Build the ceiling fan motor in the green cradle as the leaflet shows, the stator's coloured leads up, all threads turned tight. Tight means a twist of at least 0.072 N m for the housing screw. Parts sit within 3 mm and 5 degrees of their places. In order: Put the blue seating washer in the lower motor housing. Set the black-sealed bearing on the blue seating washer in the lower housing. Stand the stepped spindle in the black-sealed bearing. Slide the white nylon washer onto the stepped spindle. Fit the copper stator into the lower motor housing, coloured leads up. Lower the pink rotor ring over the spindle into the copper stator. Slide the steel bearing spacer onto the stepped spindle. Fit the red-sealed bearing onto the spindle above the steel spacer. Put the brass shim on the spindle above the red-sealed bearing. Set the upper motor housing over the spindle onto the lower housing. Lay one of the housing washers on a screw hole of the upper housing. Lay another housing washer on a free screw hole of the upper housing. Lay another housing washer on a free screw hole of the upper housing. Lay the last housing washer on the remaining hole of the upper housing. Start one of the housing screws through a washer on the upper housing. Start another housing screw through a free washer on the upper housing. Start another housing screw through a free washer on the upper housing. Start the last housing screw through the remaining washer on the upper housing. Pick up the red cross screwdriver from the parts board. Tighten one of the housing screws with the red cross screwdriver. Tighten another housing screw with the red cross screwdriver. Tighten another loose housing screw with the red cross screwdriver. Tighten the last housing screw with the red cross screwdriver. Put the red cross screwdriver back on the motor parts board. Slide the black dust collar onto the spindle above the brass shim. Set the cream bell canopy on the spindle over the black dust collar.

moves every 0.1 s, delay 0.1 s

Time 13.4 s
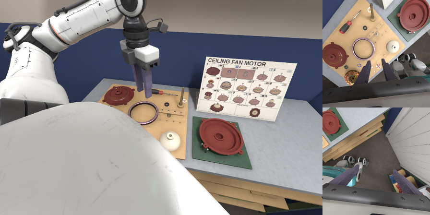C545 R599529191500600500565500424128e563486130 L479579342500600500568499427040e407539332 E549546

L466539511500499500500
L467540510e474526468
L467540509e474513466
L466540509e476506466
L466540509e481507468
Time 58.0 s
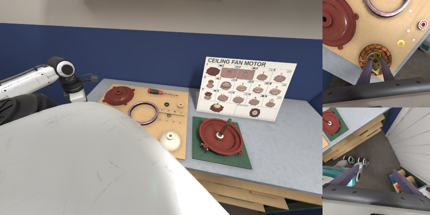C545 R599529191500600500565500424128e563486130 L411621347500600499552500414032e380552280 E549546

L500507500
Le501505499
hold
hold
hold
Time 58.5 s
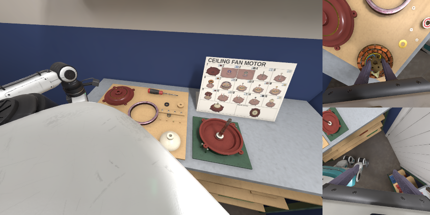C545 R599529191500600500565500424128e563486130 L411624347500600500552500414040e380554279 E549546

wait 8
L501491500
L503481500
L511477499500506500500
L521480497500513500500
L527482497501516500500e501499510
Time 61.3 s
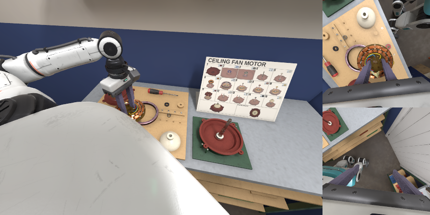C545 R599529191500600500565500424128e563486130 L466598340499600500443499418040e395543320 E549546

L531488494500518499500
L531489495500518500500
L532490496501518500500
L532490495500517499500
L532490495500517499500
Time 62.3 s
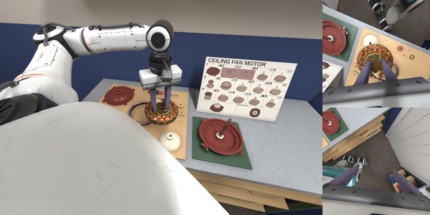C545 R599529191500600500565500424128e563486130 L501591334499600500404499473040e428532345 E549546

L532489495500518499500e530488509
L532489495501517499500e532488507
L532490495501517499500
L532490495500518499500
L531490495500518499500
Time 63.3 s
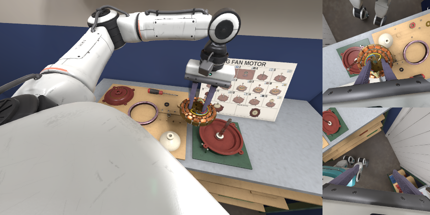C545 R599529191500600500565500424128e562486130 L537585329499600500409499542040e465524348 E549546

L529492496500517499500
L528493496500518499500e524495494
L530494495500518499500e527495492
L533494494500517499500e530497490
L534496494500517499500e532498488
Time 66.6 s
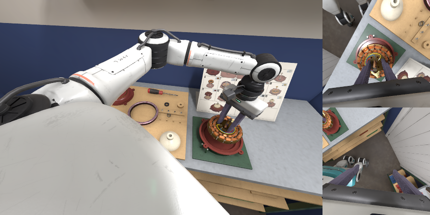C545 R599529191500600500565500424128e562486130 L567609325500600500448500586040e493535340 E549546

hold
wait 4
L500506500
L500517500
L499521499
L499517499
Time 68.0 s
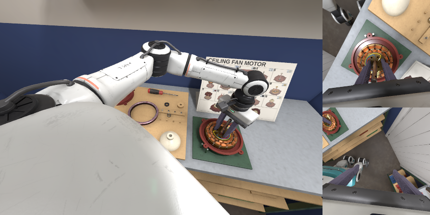C545 R599529191500600500565500424128e563486130 L567620325500600500448500586030e494541340 E549546

L498500500
L499486500
Re500500500 L499471500e498483501
L499460500e497476501
L499453500500500500504
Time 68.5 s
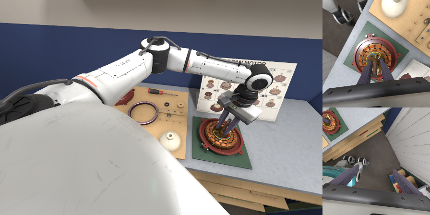C545 R599529191500600500565500424128e563486130 L567611325500600500448500586030e493535340 E549546

L496453501500498501500
L491459504499496501514
L479473509499490500500
L468486513500485500515
L463492515500483500500e465494513
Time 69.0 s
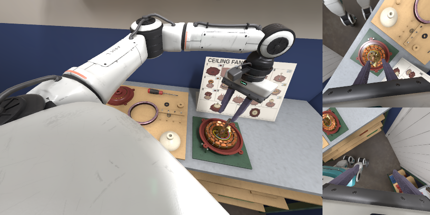C545 R599529191500600500565500424128e563486130 L560591328501600500439500579053e484527344 E549546

L462494515500483501511e463494511
L461496516500483501500
L460500516499482501509
L462503515499482501500
L465505514500483501509
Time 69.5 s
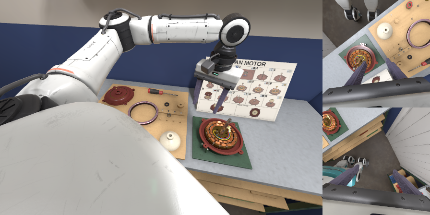C545 R599529191500600500565500424128e563486130 L538589337501600500416501554074e462527349 E549546

L467508514500483501500
L467510514500483501510
L466512514500483500500e465505498
L465513514500483500509e464505496
L465514514500483501500
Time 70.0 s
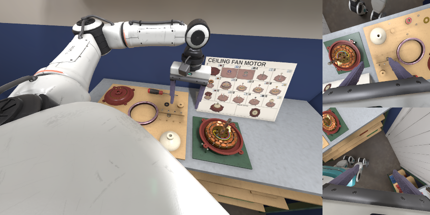C545 R599529191500600500565500424128e563486130 L519594344501600500403501523102e442530348 E549546

L465516514500482501508
L465517514500482500500
L465517514500483500500
L466518514500483501500
L467519513500483501500
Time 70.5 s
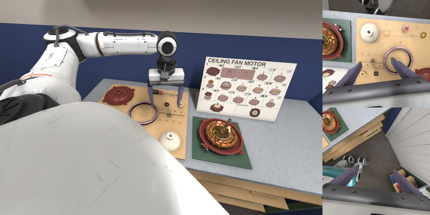C545 R599529191500600500565500424128e563486130 L500603352500600500401500489110e424536343 E549546

L468519513500483500500
L468519514500483500500
L467520514500483500500
L468521513500483500500
L472519511500485500500
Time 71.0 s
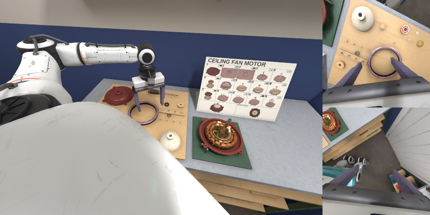C545 R599529191500600500565500424128e563486130 L482614360501600500410500457110e410539335 E549546

L477515509501487500500
L487508505501493501500
L496502502500498501500
hold
L500500500
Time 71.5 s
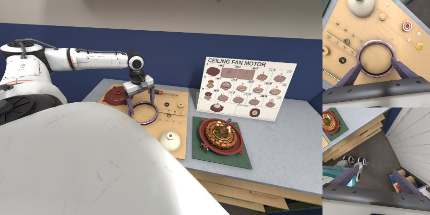C545 R599529191500600500565500424128e563486130 L473620363500600500418500443110e406539332 E549546

hold
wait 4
L500508499
L500516498
L500515499
L500510500500500500518
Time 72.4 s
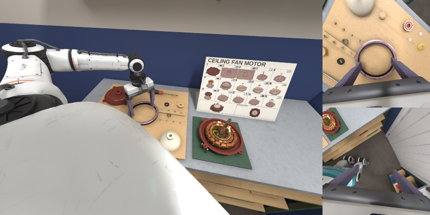C545 R599529191500600500565500424128e563486130 L473624362500600500417500444110e407539333 E549546

L500506500
hold
hold
hold
hold
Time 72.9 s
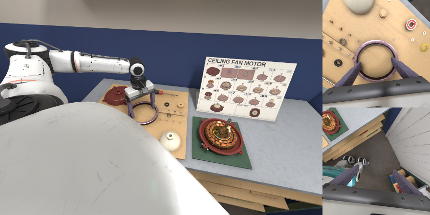C545 R599529191500600500565500424128e563486130 L473626362500600500417500444121e407539333 E549546

hold
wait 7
L502492499
L505483498500499500500
L516477494500497499500
L527475490500496499500
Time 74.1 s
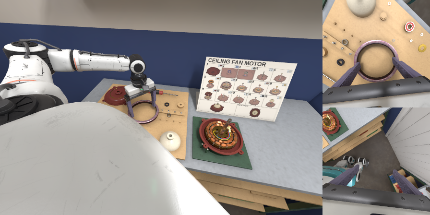C545 R599529191500600500565500424128e563486130 L477621361500600500419500442121e408539334 E549546

L534473487500495500500
L538471485500494500500
Re500500500 L540471483500493500500e530491518
L540472483500493500500
L541473484501494500500
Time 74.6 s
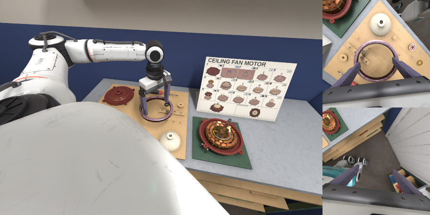C545 R599529191500600500565500424128e563486130 L497606353500600500427500432121e423536343 E549546

L542475483500494499500
L542476483500493499500
L542477483500493500500
L543478482500493500500e543486507
L544480482500494499500e544484503
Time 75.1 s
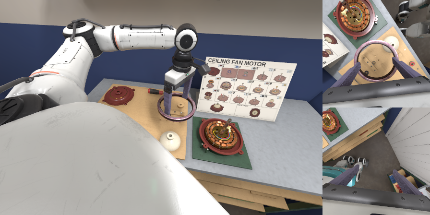C545 R599529191500600500565500424128e563486130 L521593343499600500437499423121e447530349 E549546

L545482482500493499500
L545484481500493499500
L546488481500494499500
L546492481500494499500
L547497481500494499500e546493488
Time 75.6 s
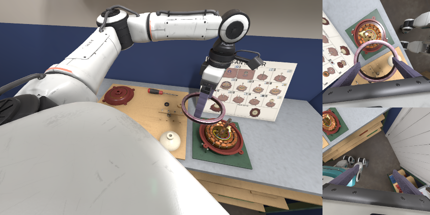C545 R599528191500600500565500424128e562486130 L546586333500600500447499415121e473524347 E549546

L547501481500494500500
L544506482501494500500
L538513484501494499500
L522524491
L507535498
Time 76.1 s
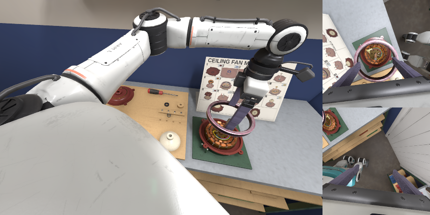C545 R599529191500600500565500424128e562486130 L567593324499600500457500410121e494526339 E549546

L500540501e501517502
L499538501e499515502
L499530500e501513501
L499521500
L500511500
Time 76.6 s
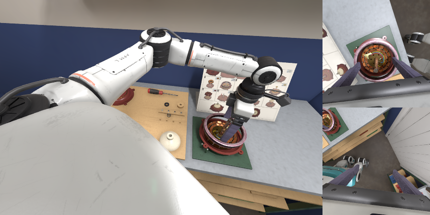C545 R599529191500600500565500424128e563486130 L567612324500600500456500410121e495535339 E549546

hold
L500498500
hold
hold
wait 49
L499505500
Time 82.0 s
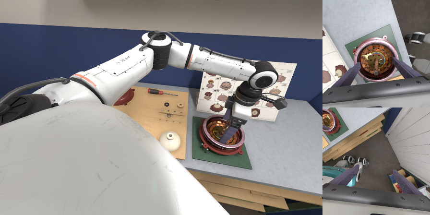C545 R599529191500600500565500424128e563486130 L568613324500600500456500410121e495535339 E549546

L499512500
L499513500
L500508500
L500503500
hold
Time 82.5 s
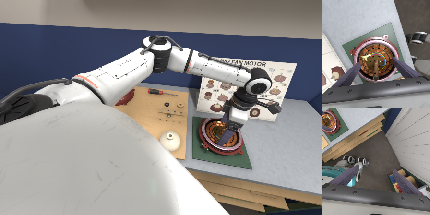C545 R599529191500600500565500424128e563486130 L567618324500600500456500410121e495538340 E549546

hold
hold
hold
L500500500500500500500
hold
hold
hold
hold
L500500500500500500490
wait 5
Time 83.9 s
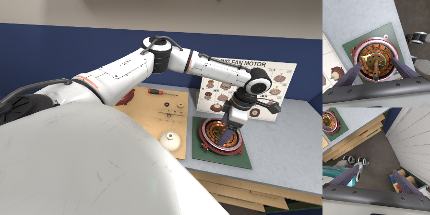C545 R599529191500600500565500424128e563486130 L567618324500600500457500410111e495538339 E549546

L500495500
L500482500
L500469500
L500458500e497477500
L499454500500499500497
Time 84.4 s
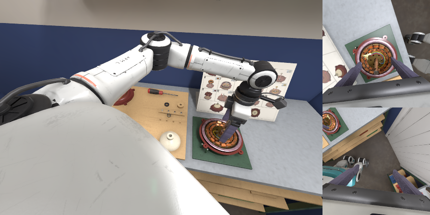C545 R599529191500600500565500424128e563486130 L567608324500600500456500410111e494532340 E549546

L496458502500497500500
L490468506500493501500
L480482511500488501491
L474494514500485500482
L476502514500484500500
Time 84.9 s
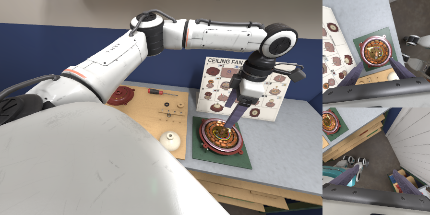C545 R599529191500600500565500424128e563486130 L561591328500600500470500405091e485525343 E549546

L480505511499484500491e482499507
L483507509499484501500
L484506509500483501490
L482507510500483500500
L481508511500483500491
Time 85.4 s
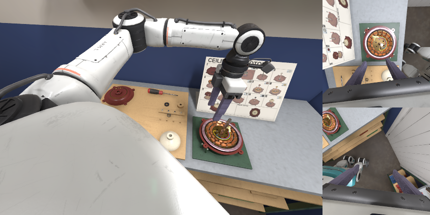C545 R599529191500600500565500424128e563486130 L550594334500600500501500400071e475526347 E549546

L480508511500483500500
L480509511500483500491
L480510512500483500500
L479511512500483501490e480503503
L479511512500483501500e481501502
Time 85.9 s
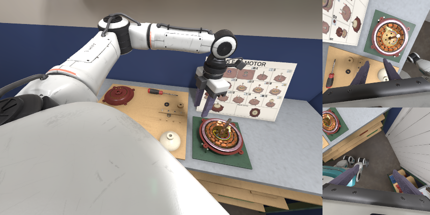C545 R599529191500600500565500424128e563486130 L539599340500600500534500406044e463528349 E549546

L480511512500483500491
L479513511500483500500
L479514511500483500500
L481513511500483500500
L482514510500483500500
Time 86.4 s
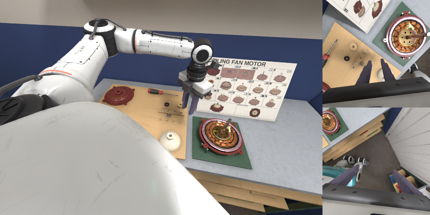C545 R599529191500600500565500424128e563486130 L528606347500600500563500423034e452531350 E549546

L482515510500483500500
L482514510500483500497
L482515510500483500500
L483516510500483500500
L483516510500483500500
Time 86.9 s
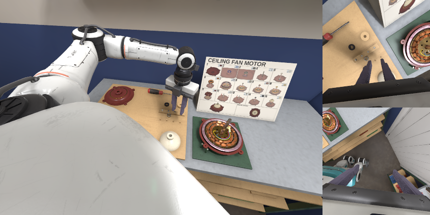C545 R599529191500600500565500424128e563486130 L517614352500600500585500448034e443535349 E549546

L483516509500483500500
L485515508500485500500e489501497
L488512506500488500500
L495506504500494500500
hold
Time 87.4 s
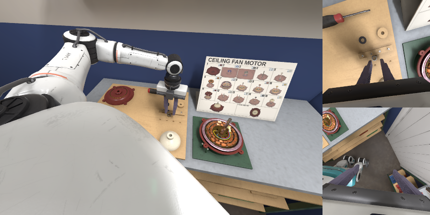C545 R599528191500600500565500424128e563486131 L510621356500600500596500473031e437536348 E549546

hold
hold
hold
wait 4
L499508500
L498516500
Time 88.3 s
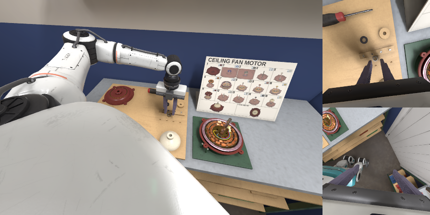C545 R599528191500600500565500424128e562486131 L510622357500600500596500473031e438537348 E549546

L498515501
L499510501
L500505500
hold
hold
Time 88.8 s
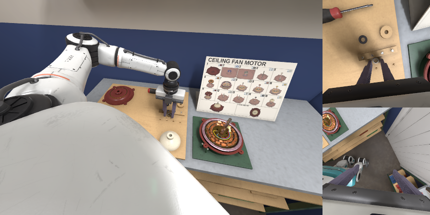C545 R599528191500600500565500424128e562486131 L509628357500600500596500473031e438538348 E549546

L500500500500500500469
hold
hold
hold
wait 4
L502490499
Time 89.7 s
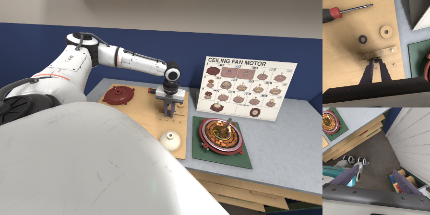C545 R599528191500600500565500424128e563486131 L509628357500600500596500473022e438538348 E549546

L506480497
L515472491
L525467485
L531465481
L533466480e531483503
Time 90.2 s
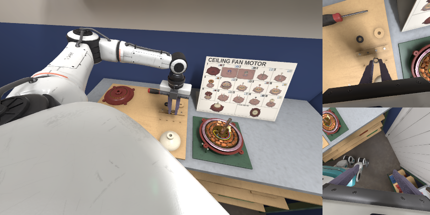C545 R599528191500600500565500424128e563486131 L518614352500600500596500473022e445534349 E549546

L536468479e533484502
L538471478e537487500
L539475476e541486497
L540476476e540488495
L541478475e542489492
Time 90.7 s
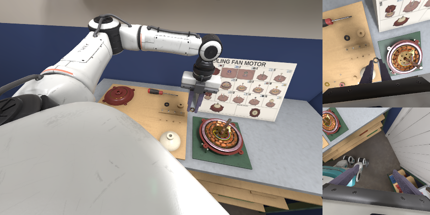C545 R599529191500600500565500424128e563486130 L538598339499600500596501473022e467526348 E549546

L542481475
L543484475
L543488475
L536495478
L527500484
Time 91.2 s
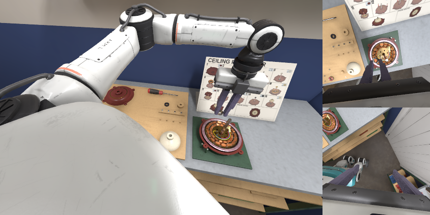C545 R599529191500600500565500424128e563486130 L561589325499600500596501473022e490523340 E549546

L514502492
hold
hold
hold
hold
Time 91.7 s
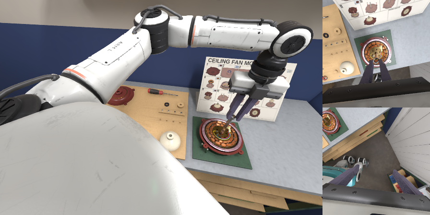C545 R599529191500600500565500424128e563486130 L567590322500600500596500473022e493523339 E549546

hold
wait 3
L501505501
L501511501e501502500
L500516500e502504500
L500519500e501507501
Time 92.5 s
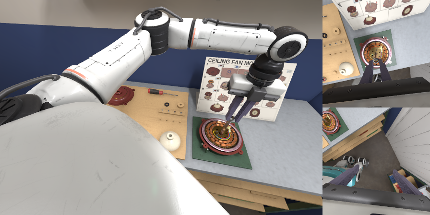C545 R599529191500600500565500424128e563486130 L567594323500600500596500473022e494524339 E549546

L500526500
L500531500
L500529500
L500522500
L500514500
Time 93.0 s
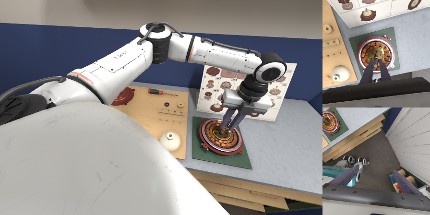C545 R599529191500600500565500424128e563486130 L567609322500600500596500473022e495531339 E549546

L500508500
L500504500
hold
hold
hold
L500508500
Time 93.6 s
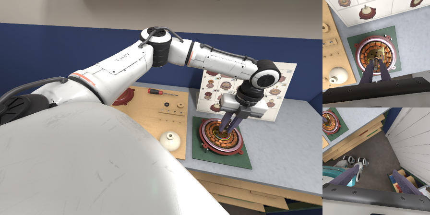C545 R599529191500600500565500424128e563486130 L567611322500600500596500473022e495533339 E549546

L500517500
L500517500
L500512500500500500510
L500506500500500500507
hold
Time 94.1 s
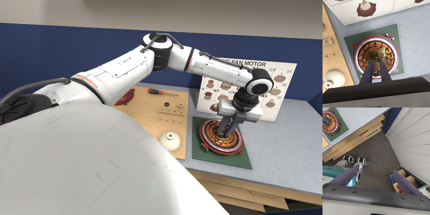C545 R599529191500600500565500424128e563486130 L567618322500600500596500473022e495536339 E549546

hold
hold
hold
L500498500
L500486500e499489500
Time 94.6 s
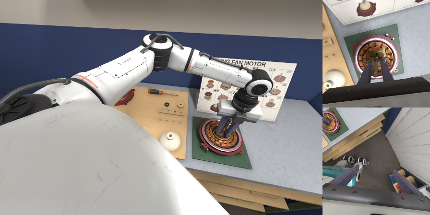C545 R599529191500600500565500424128e563486130 L567618323500600500596500473029e495536339 E549546

L500471500
L500460500
L498454500
L490455501
L480463502e481479506
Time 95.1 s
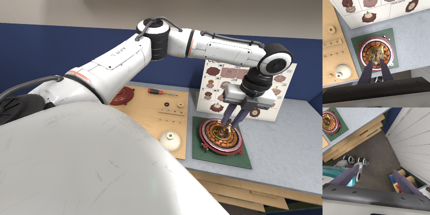C545 R599529191500600500565500424128e563486130 L565596323500600500596500473029e492526340 E549546

L466480503
L455496504
L450506505
L450510504
L450512504
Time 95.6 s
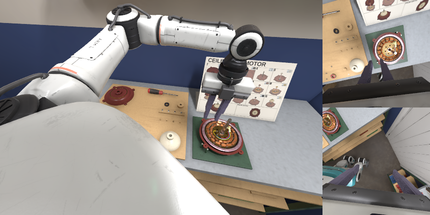C545 R599529191500600500565500424128e563486130 L541593325501600500596499473029e470524348 E549546

L450514504
L451515504
L451516505e453508499
L452518504
L453519504
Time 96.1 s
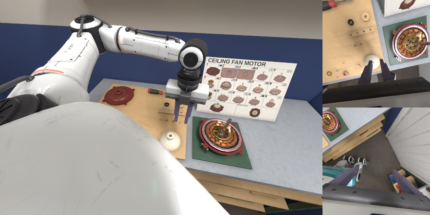C545 R599529191500600500565500424128e563486130 L514602327501600500596499473029e442529348 E549546

L453521504
L454522504
L455524504
L457525503
L465521503
